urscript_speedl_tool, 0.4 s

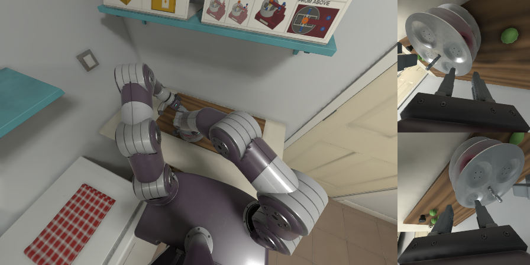R 5 604 415, 30 85 43, -54 -22 81, 50. L -82 609 543, 57 82 8, -52 28 81, 40. Base. Head 18 57. Camera 770, 0 84 54, 100 0 0

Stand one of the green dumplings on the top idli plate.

speedl(in_tool([-0.128, -0.123, 0.033, 0.17, 0.06, -0.06]), a=5) # right
rq_move(119) # right
speedl(in_tool([-0.020, -0.011, -0.032, 0.00, 0.00, 0.00]), a=5) # left
rq_move(148) # left
set_base([0.000, 0.000, 0.000])
set_head([0.00, 0.00])
